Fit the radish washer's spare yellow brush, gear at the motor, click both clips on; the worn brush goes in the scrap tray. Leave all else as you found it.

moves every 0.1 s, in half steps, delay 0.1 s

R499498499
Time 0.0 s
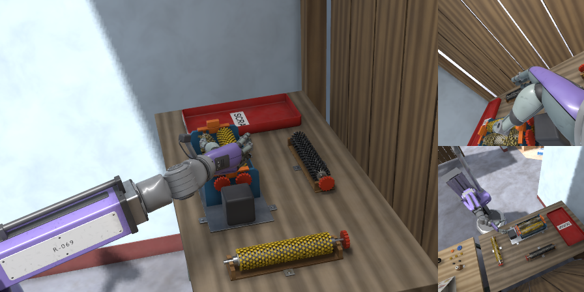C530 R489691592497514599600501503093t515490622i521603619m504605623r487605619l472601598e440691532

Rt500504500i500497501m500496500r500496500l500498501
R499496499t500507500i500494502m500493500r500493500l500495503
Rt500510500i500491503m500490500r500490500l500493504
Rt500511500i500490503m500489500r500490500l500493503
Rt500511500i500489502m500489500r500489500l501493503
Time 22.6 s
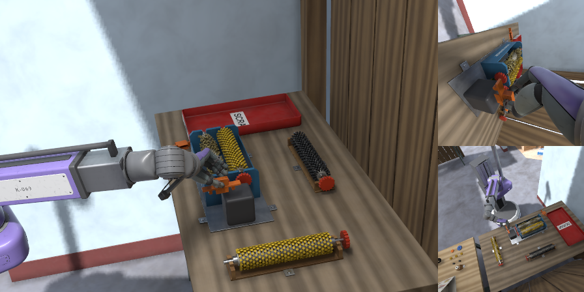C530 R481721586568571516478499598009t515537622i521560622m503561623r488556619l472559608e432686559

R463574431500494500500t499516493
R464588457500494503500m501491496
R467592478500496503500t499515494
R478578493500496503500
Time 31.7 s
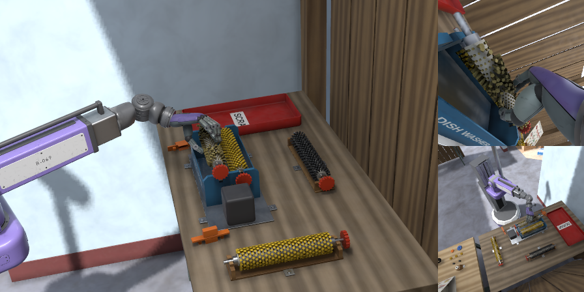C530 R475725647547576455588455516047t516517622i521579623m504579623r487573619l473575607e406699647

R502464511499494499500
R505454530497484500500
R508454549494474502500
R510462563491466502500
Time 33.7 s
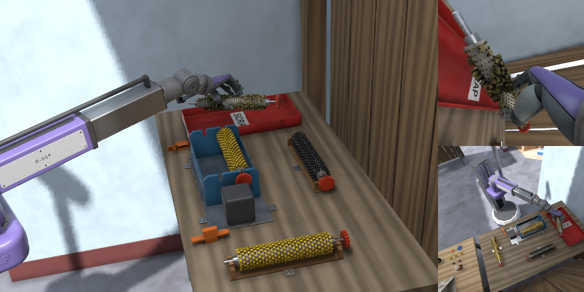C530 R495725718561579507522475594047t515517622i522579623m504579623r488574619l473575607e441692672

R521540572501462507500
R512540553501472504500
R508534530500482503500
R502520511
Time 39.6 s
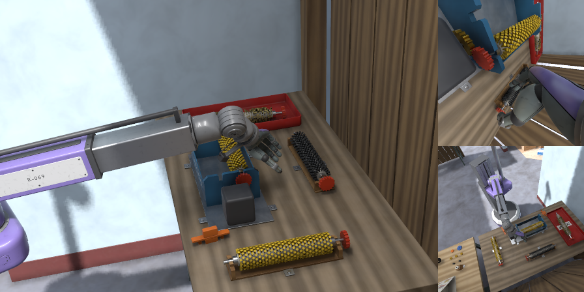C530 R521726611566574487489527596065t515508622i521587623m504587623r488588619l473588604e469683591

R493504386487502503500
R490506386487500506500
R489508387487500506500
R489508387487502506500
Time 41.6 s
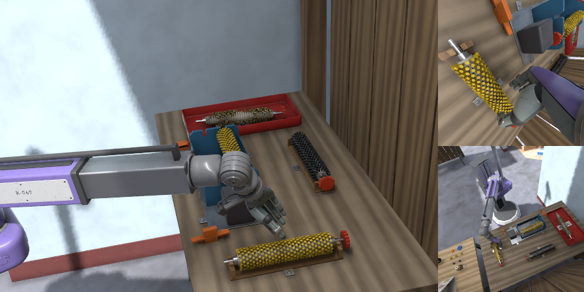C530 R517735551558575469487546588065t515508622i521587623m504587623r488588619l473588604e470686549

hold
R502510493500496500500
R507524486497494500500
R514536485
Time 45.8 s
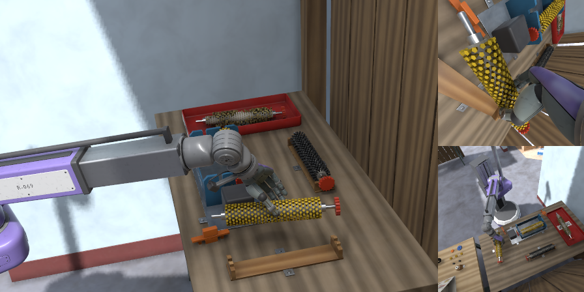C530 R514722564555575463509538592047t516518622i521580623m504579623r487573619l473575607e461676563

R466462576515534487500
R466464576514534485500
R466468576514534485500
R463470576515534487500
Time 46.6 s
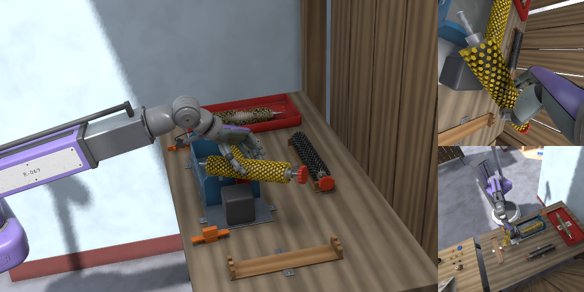C530 R502711593549574454554516582047t516517622i521580623m504579623r487573619l473575607e440673590

R461486580517532483500
R459490584518532484500t498526492
R458496585518532484500
R457500584519530483500
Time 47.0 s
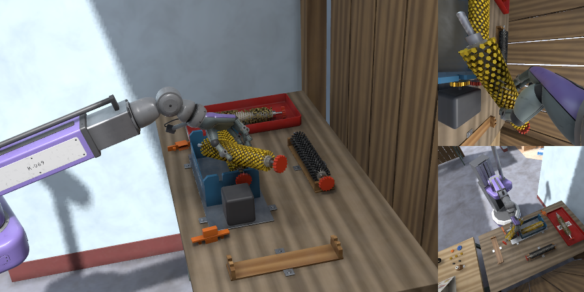C530 R494709609546574451573500569047t515517622i521580623m504579623r487573619l473575607e429675607

R458504582519530483500
R458506580519530483500
R460512575519530483500
R461516574521528481500
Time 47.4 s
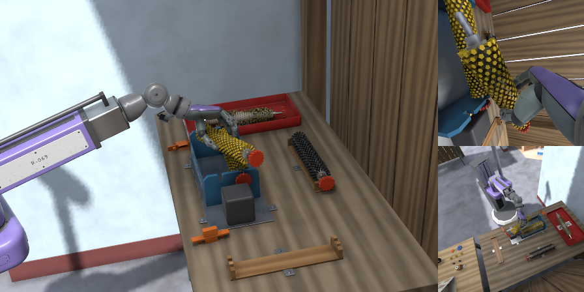C530 R486710625545575451584483551047t514517622i521579623m504579623r487574619l473575607e418680624

R463520570522528480500
R465526563521526479500
R468536555520524480500
R473542545517520483500t501527493i500485499
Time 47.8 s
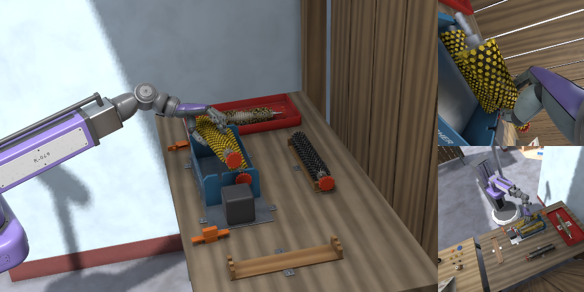C530 R478715640546575453589465530047t514517622i521579623m504579623r487574619l473575607e410688639

R481544530511514488500
R489538515507508493500
R496522504
hold
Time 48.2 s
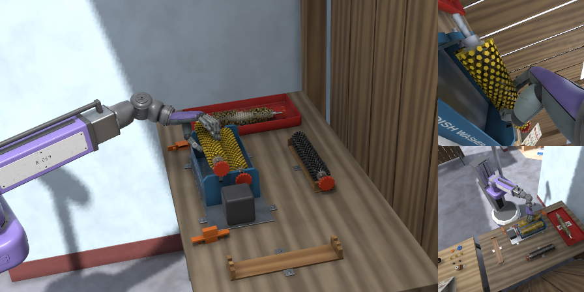C530 R475724647548575454587454517047t514516622i521578623m504578623r487573619l473575607e406699647

R499498499
hold
hold
Rt502528492i499486498r501497500
hold
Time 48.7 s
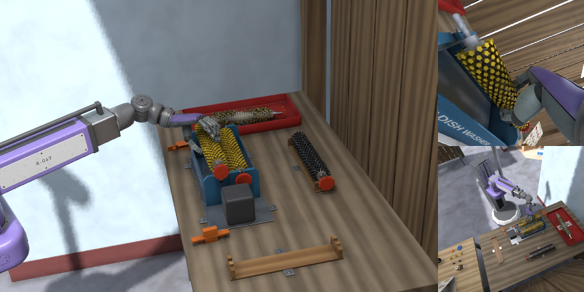C530 R474725647548575455587455517047t514516622i521578623m504578623r487573619l473575607e406699647

R499496496
hold
R500496497
hold
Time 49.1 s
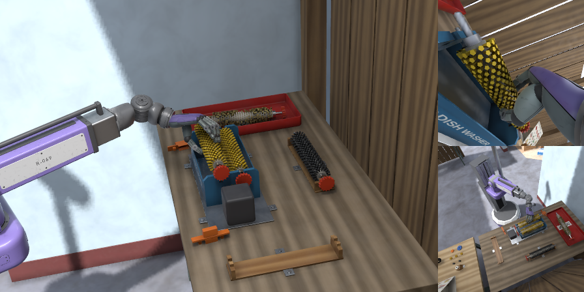C530 R475725647548575455587455517047t514516622i521578623m504578623r488573620l473575607e406699647

hold
Rt503528492r500496499
R499498499
R501502499500502500500
R503504500
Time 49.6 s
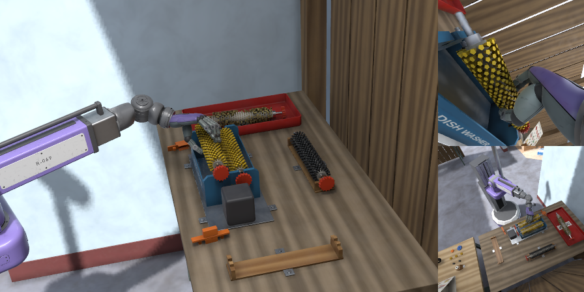C530 R475725647548575455588455517047t516516622i521578623m504578623r487573619l473575607e406699647

R503502500500504500500
R500502500
R499506499
R499508499
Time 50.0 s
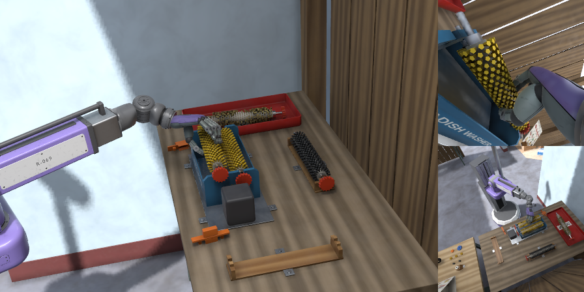C530 R475726647547575454588455515047t516516622i521578623m504578623r487572619l473575607e407700648

R499508499
R499508499t500528492r501498500
R499510499
R499510499
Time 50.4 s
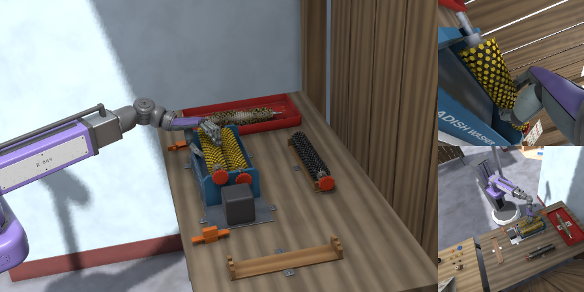C530 R475728647547575453588455515047t516516622i521578623m504578623r488572619l473575607e407702648

R499508499
R499508499
R499508499
R499508499
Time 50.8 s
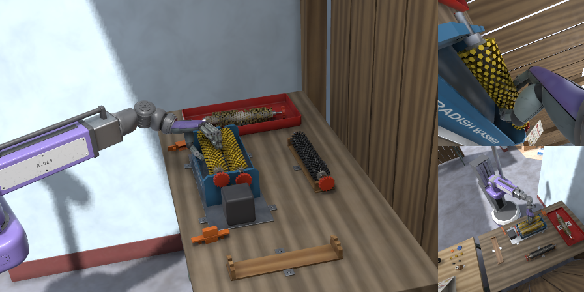C530 R475731647547575453588455515047t515516622i521578623m504578623r488573619l473575607e407705648

R499508499
R499510499
R500510497
R500506497
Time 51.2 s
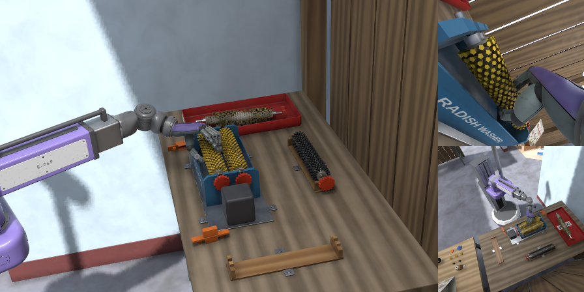C530 R475734647547575454588455515047t515516622i521578623m504578623r488573619l473575607e407707648

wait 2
R499498499t501521495i499489499m500494499
Rt500507499i500496500m500498500r500499500
R499496499t500499500i500501500m500501500r500501500
Rl500501500
Ri500501500m500501500r500501500l500502500
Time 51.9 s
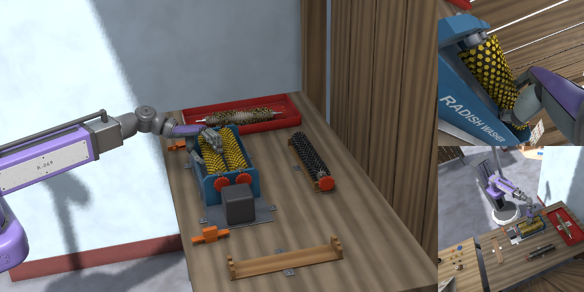C530 R475734647547575453588455515049t515515622i521579623m504579623r488573620l473575607e407707648

Rt500500499i500501500m500501500r500502500l500502500
Rt500497500i500503500m500503500r500503500l500503500
Rt500496500i500505500m500504500r500504500l500504499
R497492500t500496500i500505500m500503500
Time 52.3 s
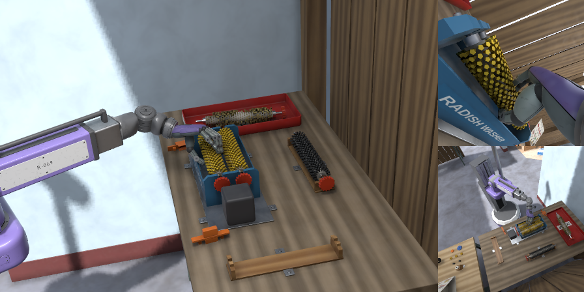C530 R475734647547575454588455515052t515513622i521581623m504581623r488576620l472578607e407707648

R494478505t500498500m500501500
R488462508500498500500m500499500r500501500
R486450505499496501500t500501500i500499500r500504500l500502500
R486446493494492505500t500502500i500497500r500505500l500504499
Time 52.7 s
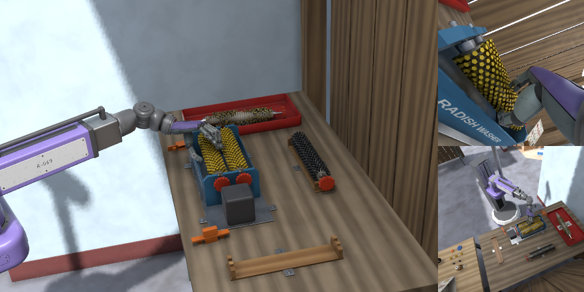C530 R474731648547575454588455515059t515510622i521586623m504583623r488578620l472581607e406704649

R493450477488484511500
R500458460485476513500t500502500
R503466449484472515500
R505472442483468517500
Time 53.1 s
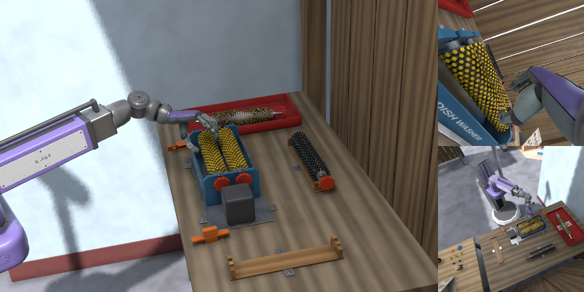C530 R473721645547575453588462527056t515512622i521583623m504582623r488583620l472584606e404694643

R508476440485466516500
R510480438485466513500
R511484437485466510500
R511488434487466509500
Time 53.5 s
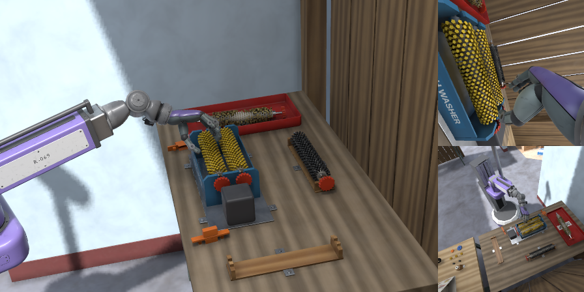C530 R474716632550575456582477553055t515513622i521583623m504582623r488583620l472585606e406686623

R511492434488468508500
R510494433488468508500
R510498433490468506500
R509504431491466508500
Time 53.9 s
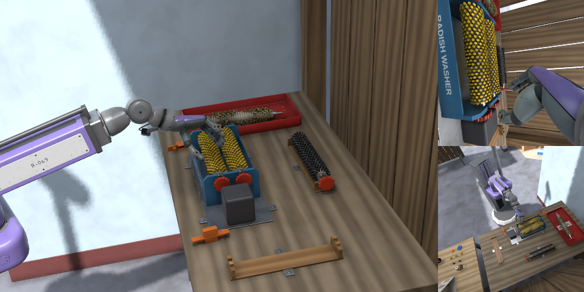C530 R477715621554575461570485570055t515513622i521583623m504582623r488583620l472585606e408684611

R507510430493466507500
R506514428491464505500
R502520426493464504500
R499524426494462502500
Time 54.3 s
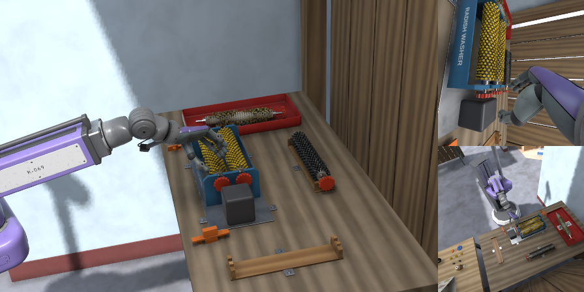C530 R478716607559575470552493585055t515513622i521583623m504582623r488583620l472585606e412684594

R495526427494460500500
R489528430494460500500
R483530432496460498500
R477534435496460498500
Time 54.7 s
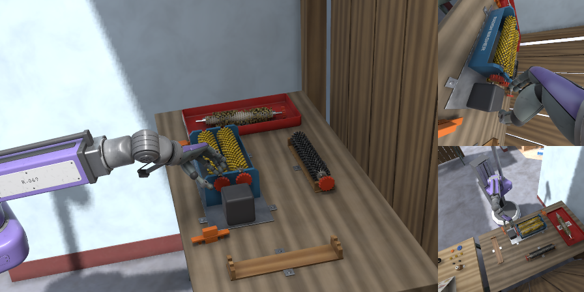C530 R477722593565574484527497596055t515513622i521583623m504582623r488583620l472585606e415687575

R472538434496460496500
R467546436496460496500
R464550438497462497500
R466552447497468500500
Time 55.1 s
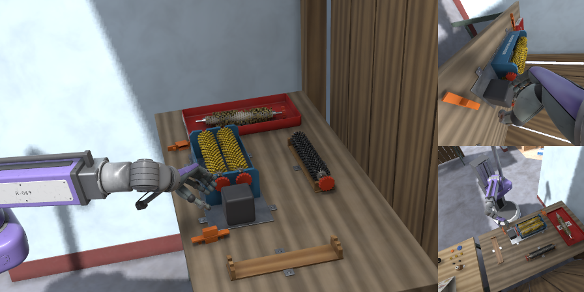C530 R471731579570571504496499600055t515513622i521583623m504582623r488583620l472585606e416696554

R477546462497478500500
R488534481499488501500
R496518493
R499504499499498501500
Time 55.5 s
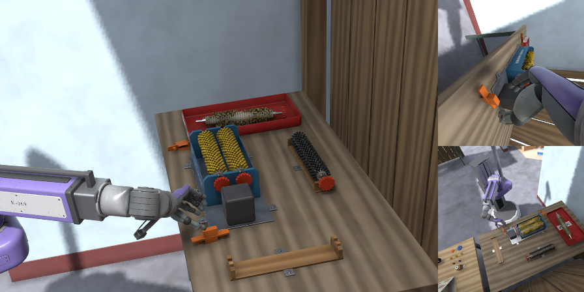C530 R467739573569571513482499598055t515513622i521583623m504582623r488583620l472585606e417702548

hold
R500500500499500501500
R500500500
Rt500501500m500498500r500499500l500499500
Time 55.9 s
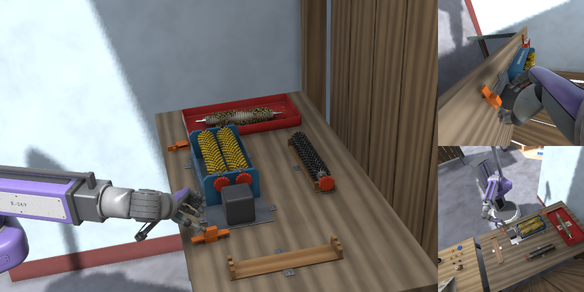C530 R467739573569571513482500598055t515513622i521583623m504582623r488583620l472585606e417701548

R500502500500498500500t500505500i500496500m500495500r500495500l500496501
R504508499500494500500t500508500i500493500m500492500r500492500l500492502
R509516498500488500500t500511500i500490500m500490500r500490500l500492502
R513522497499486501500i500489500m500495500r500490500l500491501
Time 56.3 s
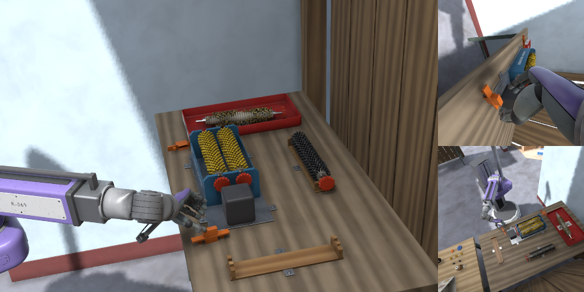C530 R468740573568572515479500598044t515518622i521578623m504576623r488577620l472579607e418702547

R516530500499488501500i500495500m500495500r500495500l500495501
R517534504t500503500i500496500m500496500r500496500l500495500
R515532505t500502500i500498500
R511524504500498500500i500497500m500499500
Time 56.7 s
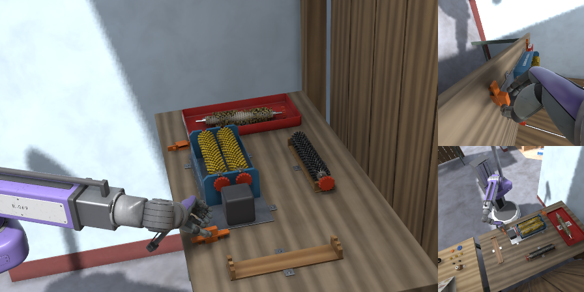C530 R471747573567572519473500596029t515525622i521569623m504569623r488569620l472571608e424708546

R506514500t501510497i500493499m500497499
Rt500502500i501500500m500499500
R500500500i500501500
Rm500501500
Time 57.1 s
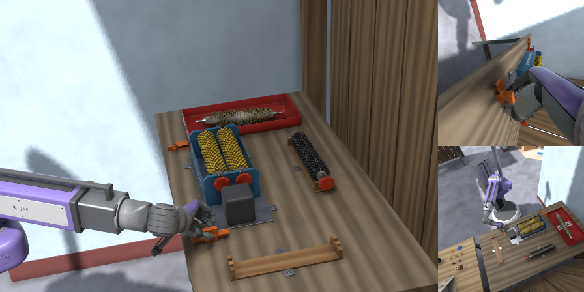C530 R472749573567572519472500596022t516530621i521566623m504567623r488569620l472570608e426709546

hold
hold
hold
R499500501
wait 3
Rt500503500i500497500m500498500r500496500l500496500
Rt500505500i500495500m500496500r500495500l500494500
Ri500495499m500496500r500495500l500494500
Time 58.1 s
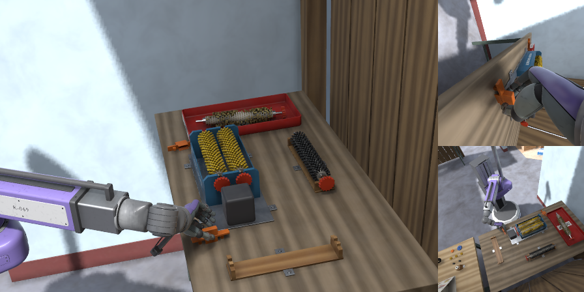C530 R472749573567572519472500596023t515529622i521566623m504567623r488567620l472568608e426709546

Rt500505500i500494499m500496500r500495500l500495500
Rt500504500m500496500r500495500l500496500
Rt499504500i500498500m500496500r500495500l500497500
Rt500499500i500504501m500496501r500495500l500496500
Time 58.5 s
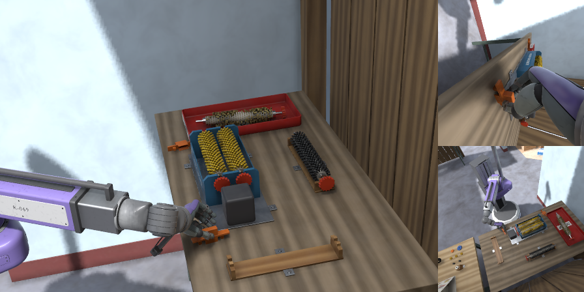C530 R472749573567572519472500596013t515534622i521561622m504563623r488561620l472562608e426709546

Rm500495500r500495500
Rt501507497i500499499m500499499r500499500
Rt501516494i500493498m500499498
Rt502521492i500490498m500498498
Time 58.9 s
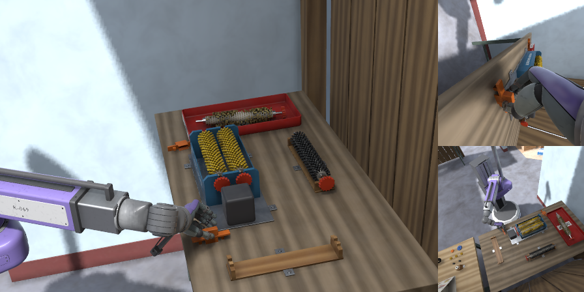C530 R472749573567572519472500596013t515533622i521563623m504559623r488556620l472559608e426709546

Rt501516494m500495497
R499492501t501514495i499490498m500493497
R499480501
R500468500t502515494
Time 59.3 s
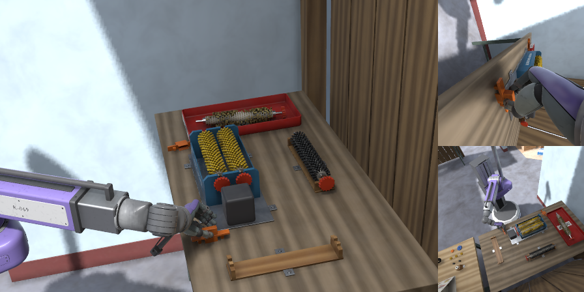C530 R472749573567572519472500596009t515537621i521562623m504561623r488557620l472558608e426709546

R500464500i500492498
R500470500
hold
R500494500
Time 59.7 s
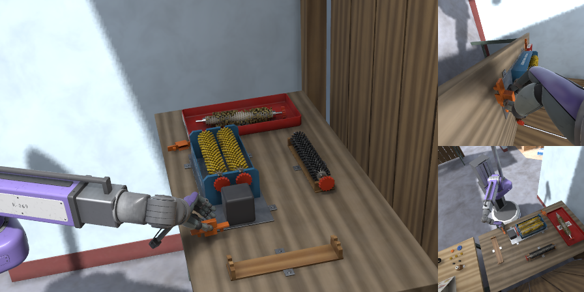C530 R472743573566572519472500596009t515537622i521561622m504561622r488557620l472558608e426704546

hold
hold
R501482501
R505464503500502500500
R518438508500504500500
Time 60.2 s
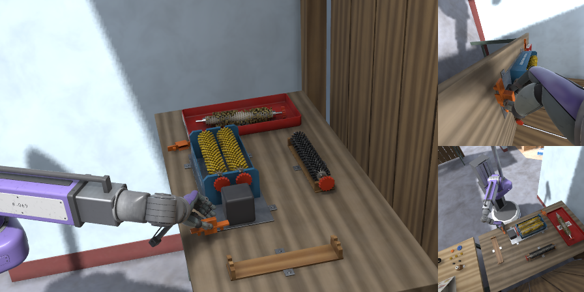C530 R472741573566572519472500596009t515537622i521561622m504561622r488557620l472558608e426703546

R533422516500504500500
R545416535500504500500
R547424557501504499500
R543438576
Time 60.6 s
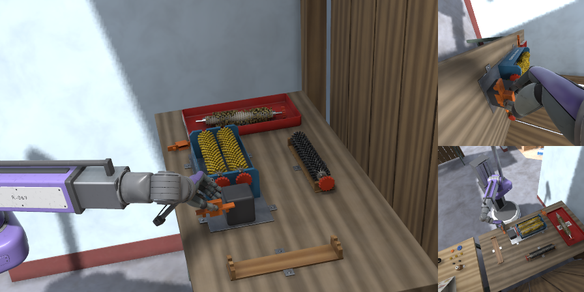C530 R478727577566573517474500597009t515537622i521561622m504561622r488557620l472558608e431691549

R535452591503502500500
R528470604
R520484608501500501500
R513498606503500503500
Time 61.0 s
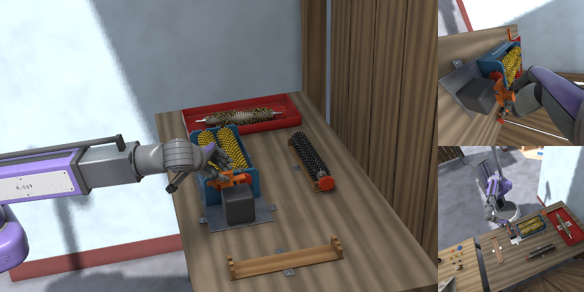C530 R486718594566573517476499597009t515537622i521561622m504561622r488557620l472558608e438683563

R508508597
R504520571
R502524541501500501500
R499516517
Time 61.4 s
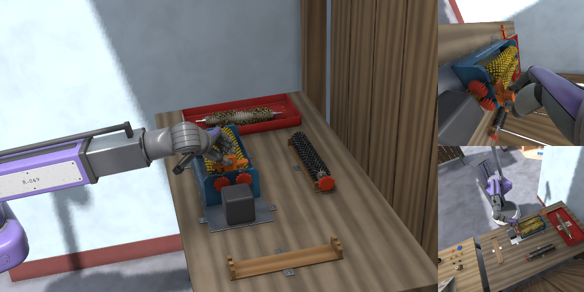C530 R488720614565574517476498597009t515537622i521561622m504561622r488557620l472558608e440685580

R498506504
hold
hold
hold
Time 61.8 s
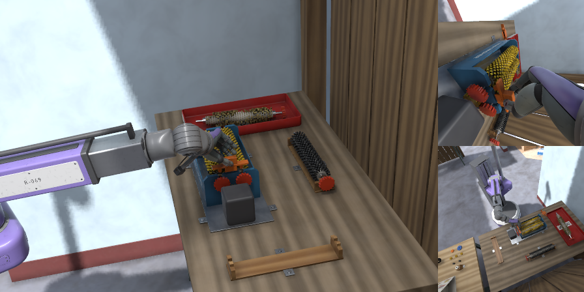C530 R488721616565574518476498597009t515537622i521561622m504561622r488557620l472558608e440686581

R499500499
R497504497503500497500
R499506496506500498500
R499508496
R499508499
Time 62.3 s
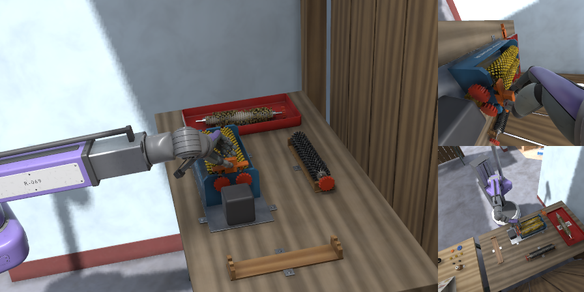C530 R488722615565573519476496597009t515537622i521561622m504561622r488557620l472558608e440687580

R499510499
R499510499
R499512499
R499512501
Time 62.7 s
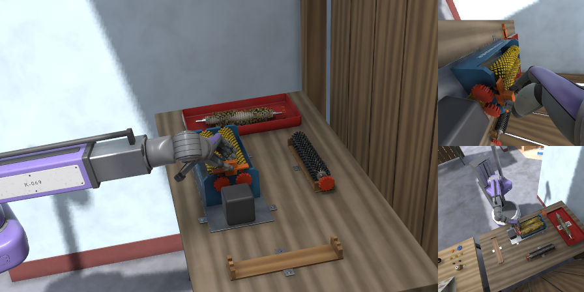C530 R488724615565573520476495597009t515537622i521561622m504561622r488557620l472558608e440689579

R500510500
R499508499
R499506499t501515494
hold
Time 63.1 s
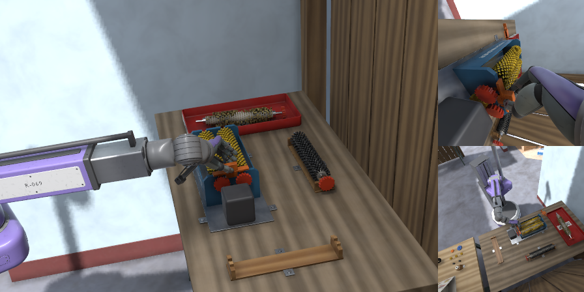C530 R488727615565573520476495597009t514537621i521561622m504561622r488557620l472558608e440691579

R499498499
hold
hold
hold
